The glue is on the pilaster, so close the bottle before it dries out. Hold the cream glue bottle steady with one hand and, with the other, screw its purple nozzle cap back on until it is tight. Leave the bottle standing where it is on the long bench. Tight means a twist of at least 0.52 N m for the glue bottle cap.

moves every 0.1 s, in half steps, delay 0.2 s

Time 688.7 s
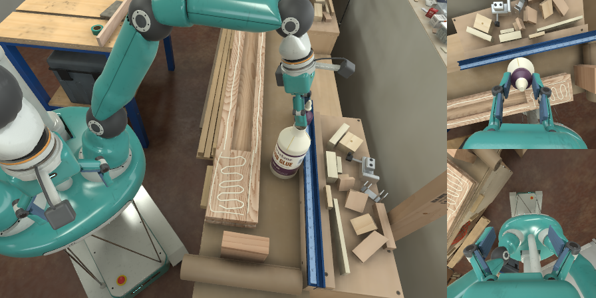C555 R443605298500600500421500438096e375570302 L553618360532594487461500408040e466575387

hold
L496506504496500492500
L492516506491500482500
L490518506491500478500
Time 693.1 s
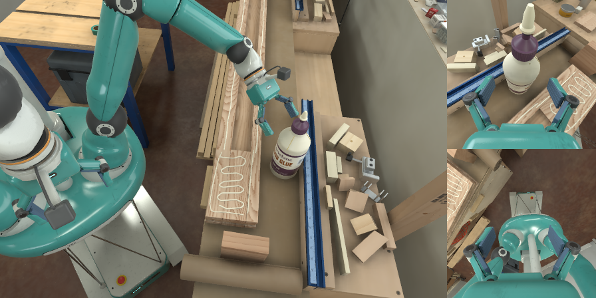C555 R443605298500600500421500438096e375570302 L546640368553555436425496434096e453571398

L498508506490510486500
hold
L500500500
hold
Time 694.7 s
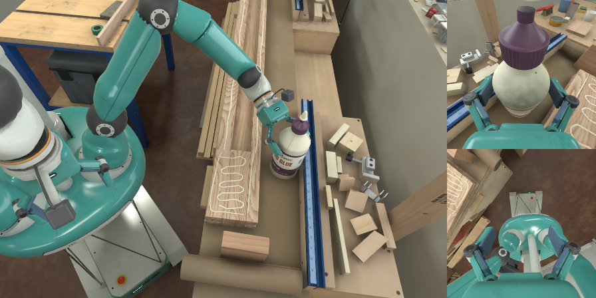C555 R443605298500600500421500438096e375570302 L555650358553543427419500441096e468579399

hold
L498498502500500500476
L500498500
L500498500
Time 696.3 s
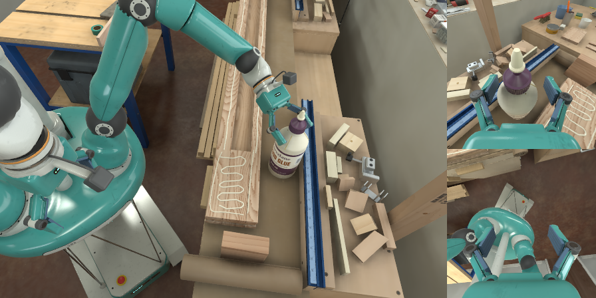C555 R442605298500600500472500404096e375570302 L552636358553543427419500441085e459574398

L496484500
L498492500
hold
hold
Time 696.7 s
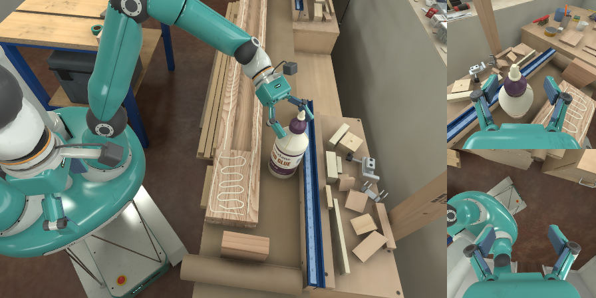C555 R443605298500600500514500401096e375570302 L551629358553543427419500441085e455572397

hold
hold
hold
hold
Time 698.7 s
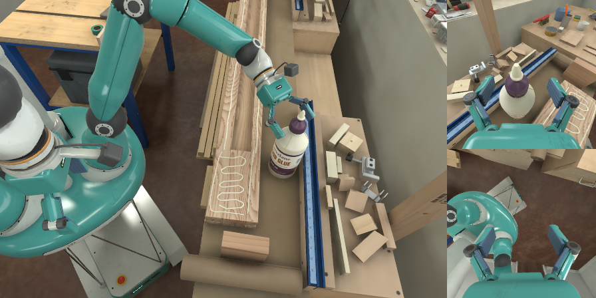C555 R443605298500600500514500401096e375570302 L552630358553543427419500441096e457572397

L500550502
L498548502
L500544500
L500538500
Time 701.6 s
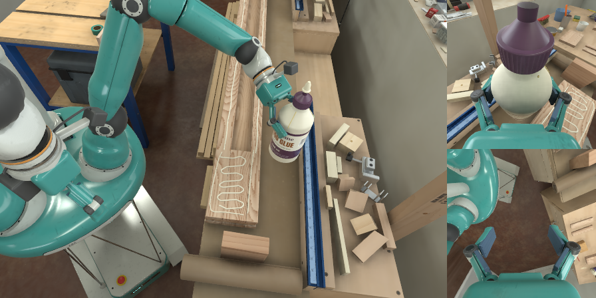C555 R443605298499600500585500448096e375570302 L551629358553543427419500441084e456572397

hold
hold
R496496502
hold
R496496502
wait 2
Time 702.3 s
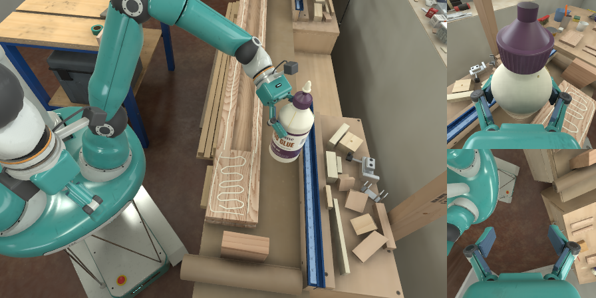C555 R443605298499600500585500448096e375570302 L551629358553543427419500441084e456572397

L480494489500510500500
L459494475500518500500
L439494462500526500500
L424494455500534500500
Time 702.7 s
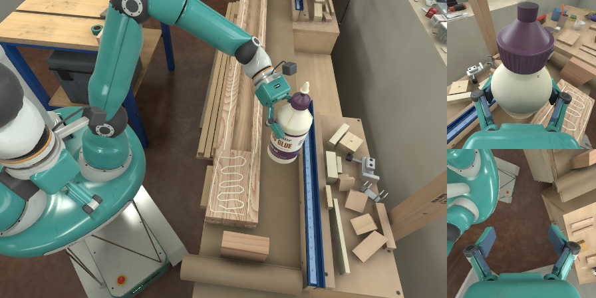C555 R443605298499600500585500448096e375570302 L549629357550543424416500445084e456572397

L418496449500538500500
L416496449500538498500
L416496449500538500500
R498496500500496498489 L414494449500538500500
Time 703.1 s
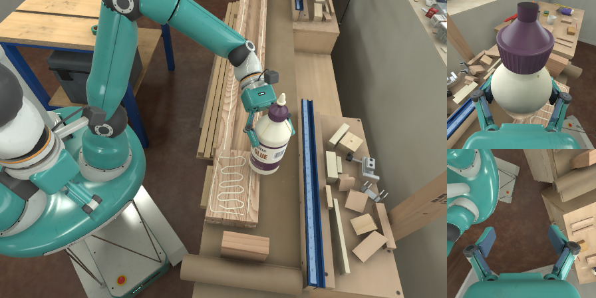C555 R443604298499600500585500448096e375570302 L535629348533543416407500464084e452570397

R498496500500474498500 L416494449500540500500
R498498500500450500477 L416496449500540500500
R498498500500438500500 L416496451498538500500
R500498500500436500480 L416494451498538500500
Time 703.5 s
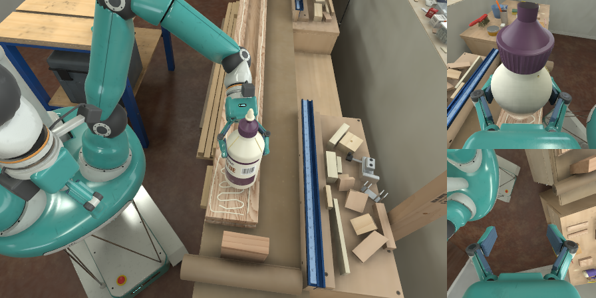C555 R442604298500600500591500459088e375570302 L515629336505543410400500495084e450569396

R498496502500436500500 L416494451500538500500
R498498502500436500500 L416496451500538500500
R498498500500436500500 L418500451500538500500
R498498500500436500500 L418506453500538500500
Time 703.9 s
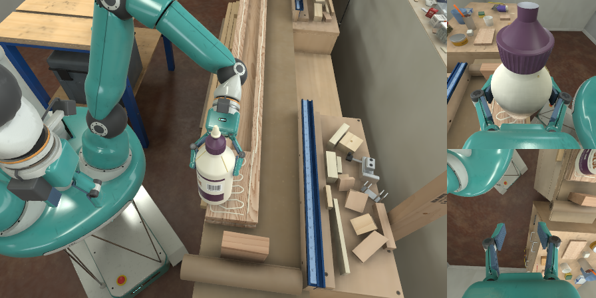C555 R443604298500600500600500505062e375570302 L497629325480542412403500522084e449569396

R498496500500436500500 L416516451500536500500
R500496502500434500500 L414522451500534500500
R500498502500434500500 L412532451500534500500
R498498502500436500500 L414540451500534500500
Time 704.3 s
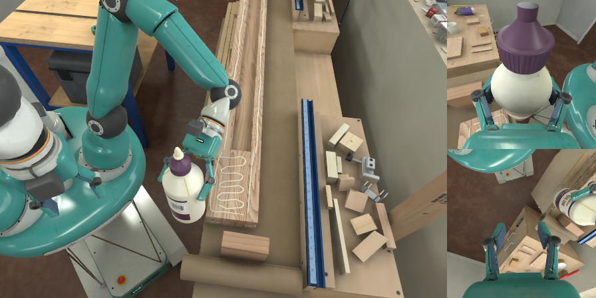C555 R442604298500600500586500551062e375570302 L479632314457542420412500548084e452569394

R498498500500436500500 L414544451500532500500
R500498500500438500500 L416544453500532500500
R504498498500454500500 L418544455500530500500
R508500498500472500500 L425542459502528500500
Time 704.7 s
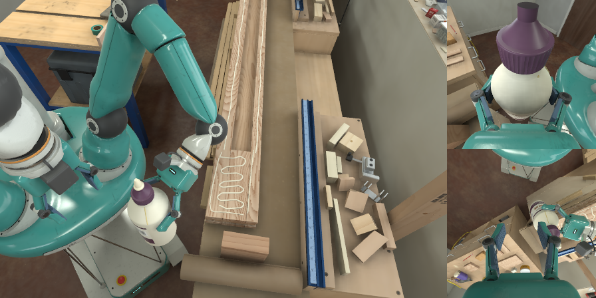C555 R443604298500600500553500585062e375570302 L461641303438542433427501568084e459571387

R514508496500476500500 L441532466502522500500
R516516495500472500500 L459518477500516500500
R512524496500476500500 L480508489
R506526500500484500500 L494500498500502500500
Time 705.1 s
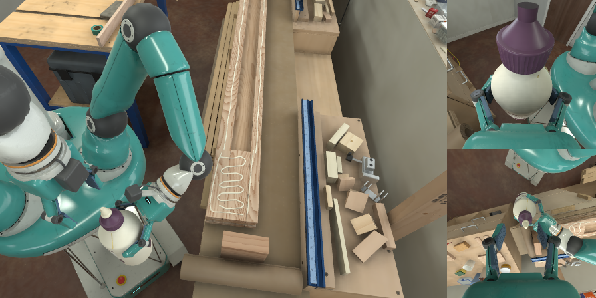C555 R444605297500600500533500594062e377571302 L447649296428542446440500580084e465575374

R502516500500492498500
hold
hold
R498496502500500500500
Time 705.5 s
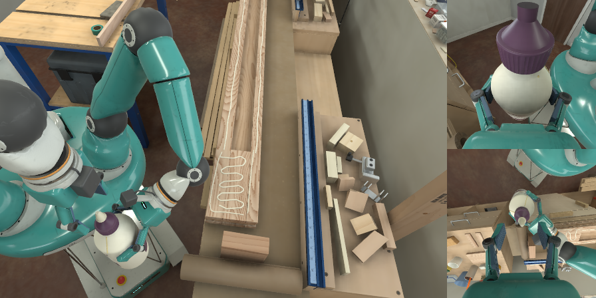C555 R446611296500600500520500598062e377571301 L445651294426542448443500582084e466576372

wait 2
R500514502
R502534502
R502550504
R502556504500500500497
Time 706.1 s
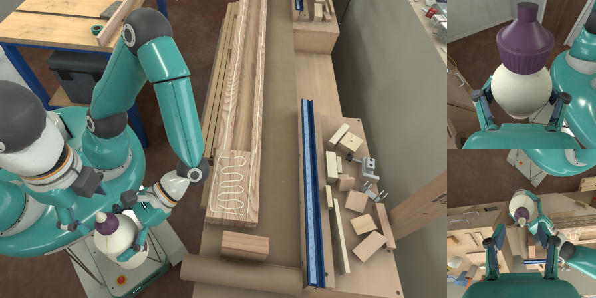C555 R446612296500600500520500598062e377571301 L445651294426542448443500582084e466576372

R500550502
R500540500500500500489
R498528500
R498520502
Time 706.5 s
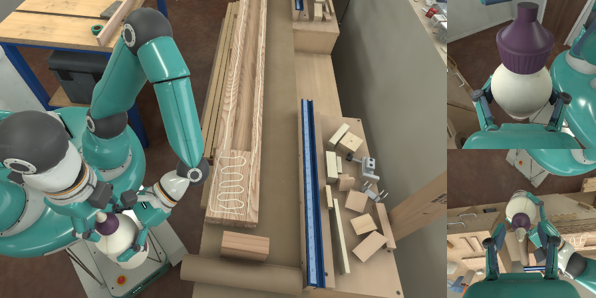C555 R447622297500600500520500598062e376571300 L445651294426542448443500582084e466576372

R498510502
hold
hold
R500496502500500500479
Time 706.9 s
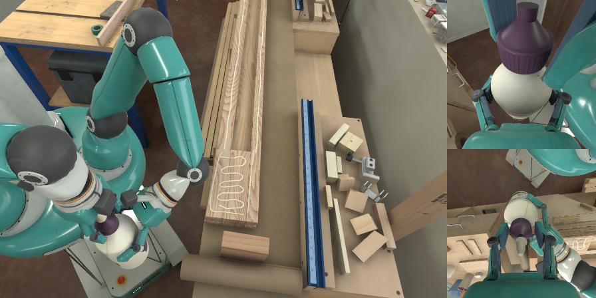C555 R447629296500600500520500598051e375571299 L445651294426542448443500582084e466576372

hold
hold
hold
R498498502
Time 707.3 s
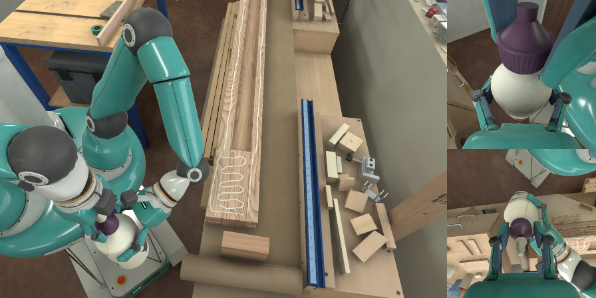C555 R447629296500600500520500598047e375571299 L445651294426542448443500582084e466576372

hold
hold
hold
R498498502500544500500
R498498502500588500500
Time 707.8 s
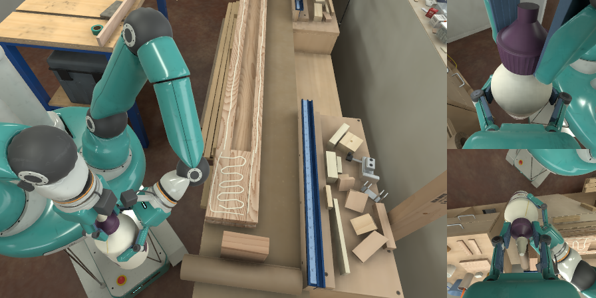C555 R447628296500600500520500598040e375571299 L445651294426542448443500582084e466576372

R498498502500604500500
R498498502500606500500
R498498502500606500500
R498498500500606500500
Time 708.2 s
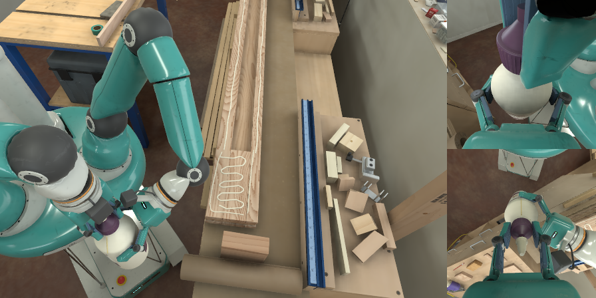C555 R447629296500600500565500576040e375571299 L445651294426542448443500582084e466576372

R498498500500606500500
R498500500502608500500
R498500502502608500500
R498498502500606502500
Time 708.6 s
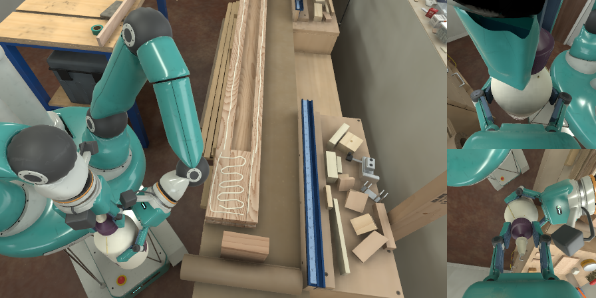C555 R447629296500600499600500508040e375571299 L445651294426543448443500582084e466575372

R498498502500606502500
R498498502502606500500
R496500502502606500500
R496498502502606502500
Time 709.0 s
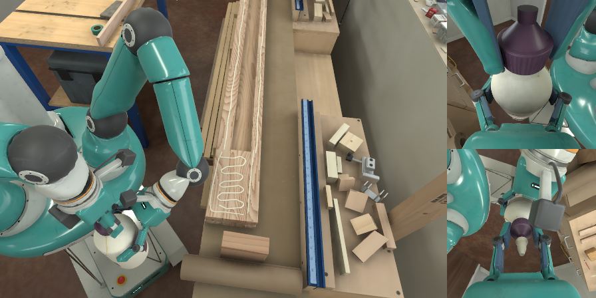C555 R447629296500600499576499435040e375571299 L445651294426542448443500582084e466576372

R498498502502608502500
R498500504502608500500
R496500504502606500500
R496498504502606500500
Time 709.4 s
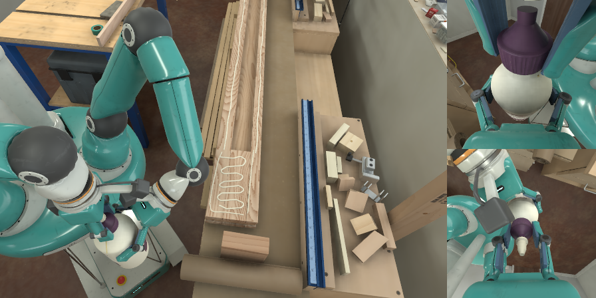C555 R447629296500600499518499402040e375571299 L444651295426542448443500582084e466575372

R498498504502606500500
R498498504502606500500
R498500504502606500500
R498500504502606500500
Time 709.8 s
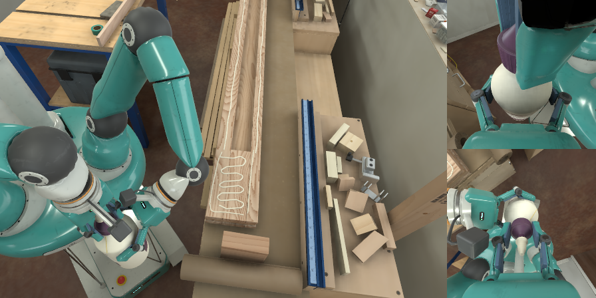C555 R447629296500600499442499418040e375571299 L444651295426543448443501582084e466575372

R498500504502608500500
R498500504502608500500 L500494500502498502500
R498500504500606500500 L502494498502488502500
R498500504500606500500 L502494498502476500500
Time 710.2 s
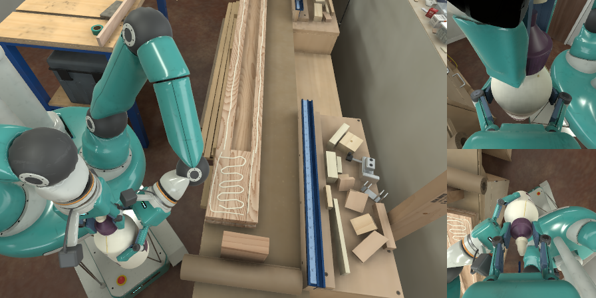C555 R447629296500600500402500483040e375571299 L445651295426542448443501582084e466575372

R498498506500606498500 L502494498502472500500
R498498506500606498500 L502492498502472502500
R500500504500606500500 L502494498502472502500
R500500504502600500500 L502494498502472502500
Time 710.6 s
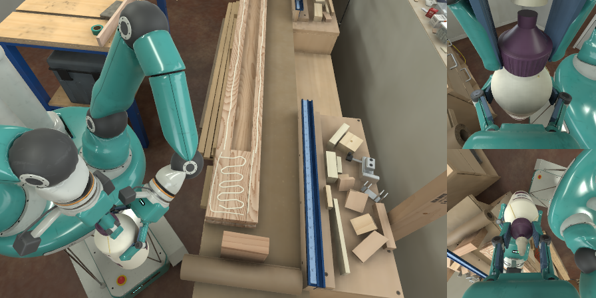C555 R447629296500600500424500565040e375571299 L445651294434542438432501574084e464574376

R498500504500564500500
R498500504500526498500 L500494500500492500500
R500500502 L502496500
hold
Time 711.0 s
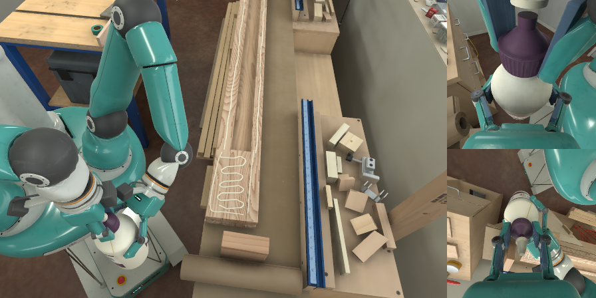C555 R447629296500600500478500598040e375571299 L445651294443542429422500563084e461572379

R500498502502506500511
hold
hold
hold
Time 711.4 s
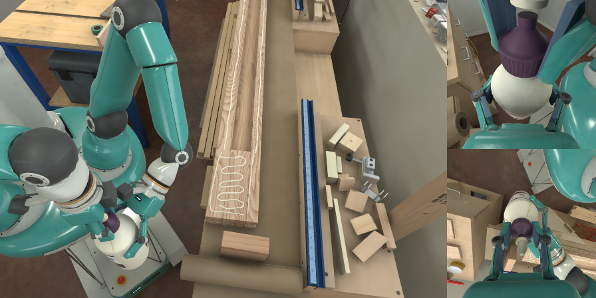C555 R447630296500600500479500598040e375571299 L445651294444542429422500562083e461572379

R498492502500502500503
R498472502
R500448500500500500506
R498420500
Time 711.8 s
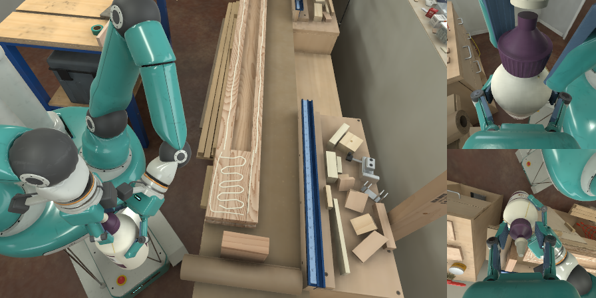C555 R447629296500600500481500598054e375571299 L445651294445542427420500560083e460572380

R488406498500500500517
R460418487
R429440472500500500525 L502492504
R409462465 L516484511500494500500
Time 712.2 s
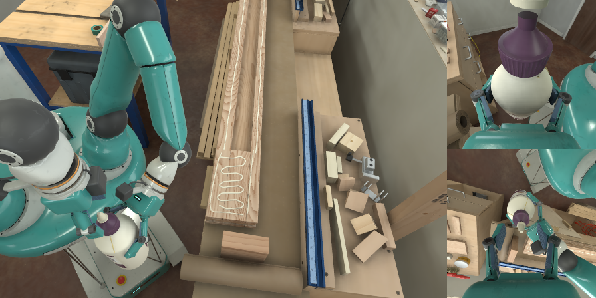C555 R446614296500600500481500598066e376571300 L446651294445542428420500560083e460572380

R409478465500500500513 L537472523500488500500
R427486474 L559460538500482498500
R451490482 L574452546500478498500
R476494491 L582448547500474500500
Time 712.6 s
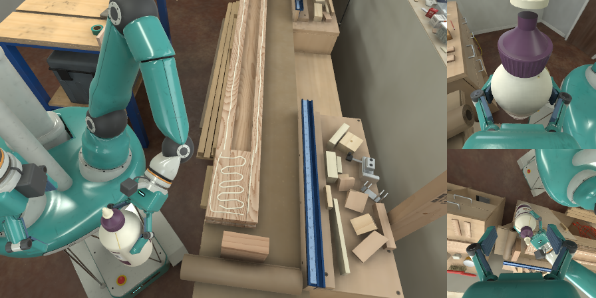C555 R429606290501600501482500598095e360567298 L449648296448542425418500557083e458571384

L584446549500474500500
L586448549498474500500
L586450551498474500500
L588456553500474500500
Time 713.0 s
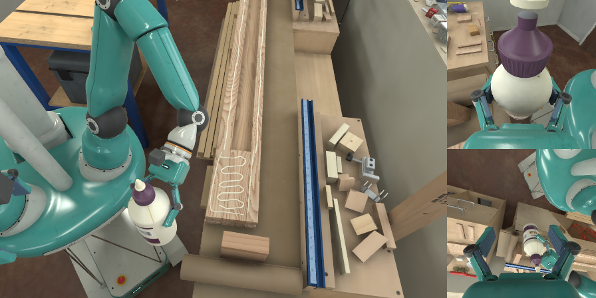C555 R423605287500600500482500598096e354566297 L466639306462543418409500541083e449568394

L590464553500472500500
L592476555500472500500
L592484559498472500500
L594490559500472498500
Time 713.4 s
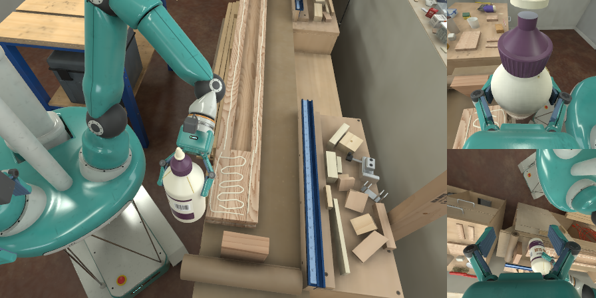C555 R423605287500600500482500598096e354566297 L485630317479543412403500523083e443567397

L594494559500472498500
L594496559500472500500
L592496561500470500500
L594496561500470500500
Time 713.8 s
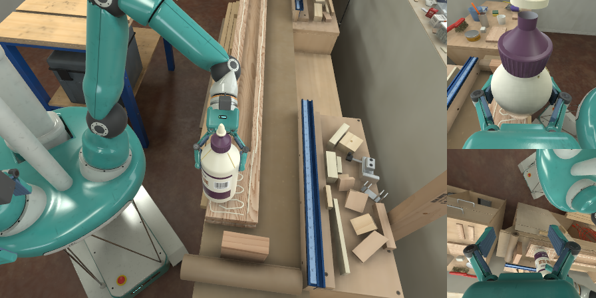C555 R423605287500600500482500598096e354566297 L505629329497543410400500503083e446568396

L594496561500472500500
L594496561500472500500
L594496561498470498500
L592498561498470498500
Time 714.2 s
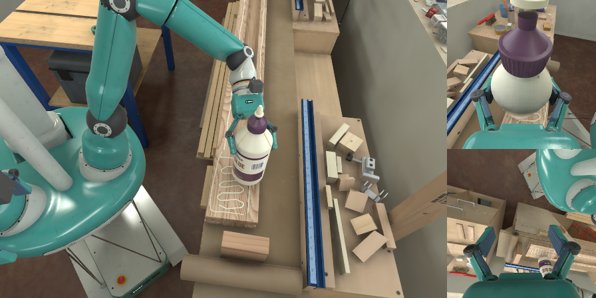C555 R423605287500600500482500598096e354566297 L522629340513543411401500485083e452570397

L590506559500470500500
L576530543500468500500
L557556528500466500500
R496498500 L534568513500470500500
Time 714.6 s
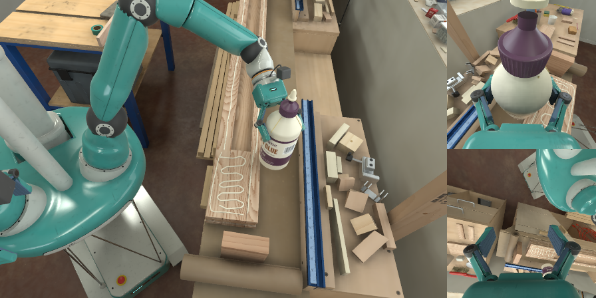C555 R423605287500600500482500598096e354566297 L545630354533542416407500463083e460574398

L520564505500476500500
L510550500500484500500
L506534500
L502524500502498502500
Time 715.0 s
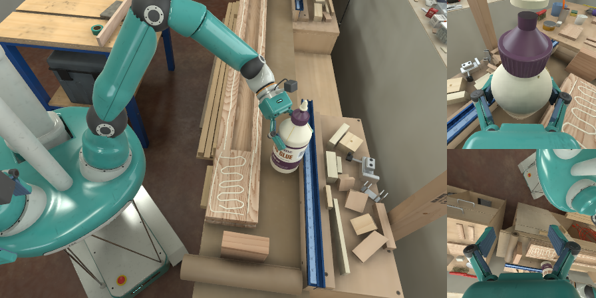C555 R423605287500600500482500598096e354566297 L554643357551542424417500444083e466577398

L502520502
L500510500
hold
hold
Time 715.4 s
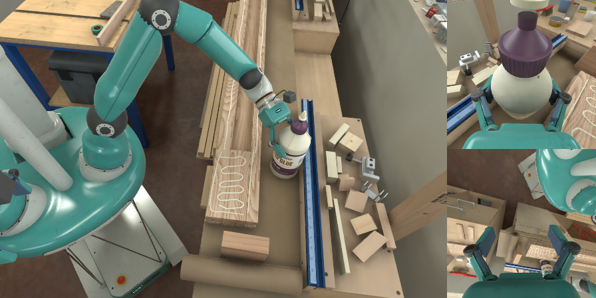C555 R423605287500600500482500598096e354566297 L555651357553543426419500442083e469580399

L498500500500500500512
hold
hold
hold
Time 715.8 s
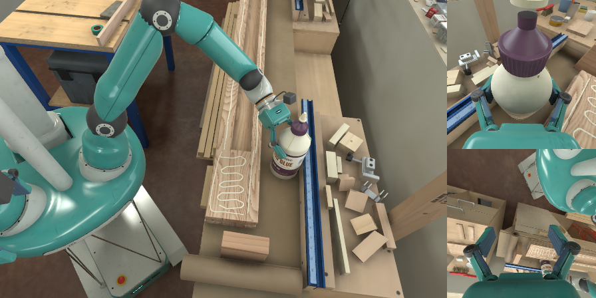C555 R423605287500600500482500598096e354566297 L555651357553543427419500442084e469580399

L500498502
hold
L494494508
L485484521
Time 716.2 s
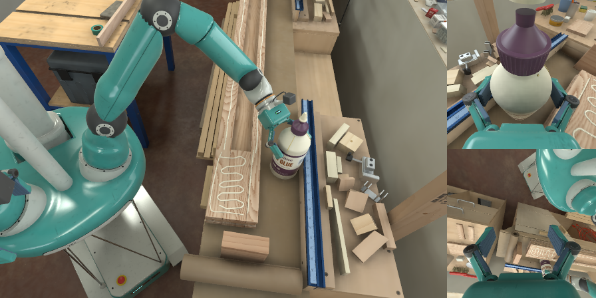C555 R423605287500600500482500598096e354566297 L555651357553543427419500442096e469580399

L473476535
L466468545
L464460549
L466450549
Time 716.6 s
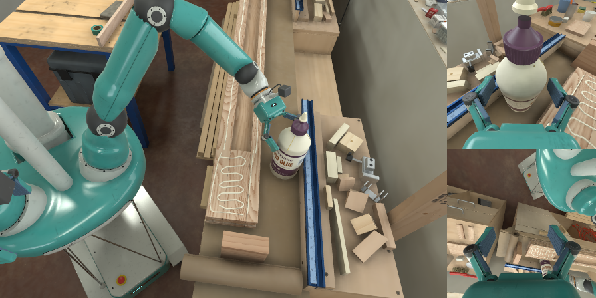C555 R423605287500600500482500598096e354566297 L552649361553543427419500442096e466578399

L468444545
L469436541
L475442535
L481456525
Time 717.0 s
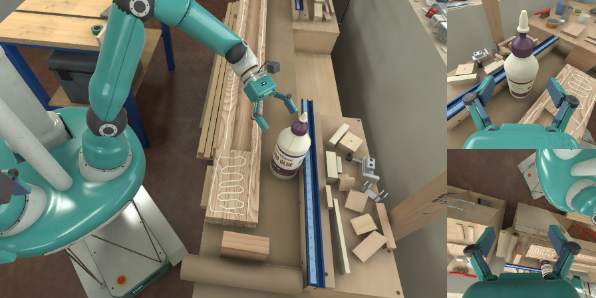C555 R423605287500600500482500598096e354566297 L544637373553543427419500441096e457573400

L490474514
L496488506
hold
hold
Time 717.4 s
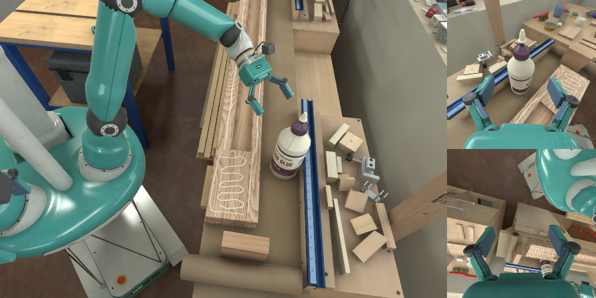C555 R423605287500600500482500598096e354566297 L541630377553543427419500442096e451570399

hold
hold
hold
hold
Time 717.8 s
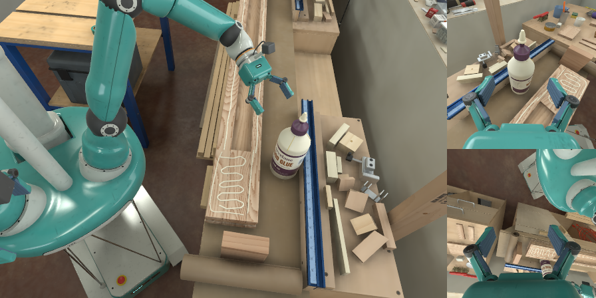C555 R423605287500600500482500598096e354566297 L541629377553543427419500442096e450570399

hold
hold
hold
hold
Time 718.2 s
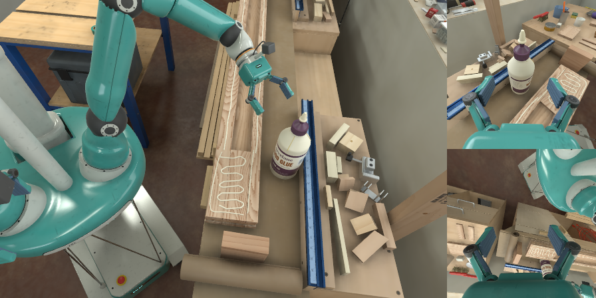C555 R423605287500600500482500598096e354566297 L541629377553543427419500442096e450570399

done
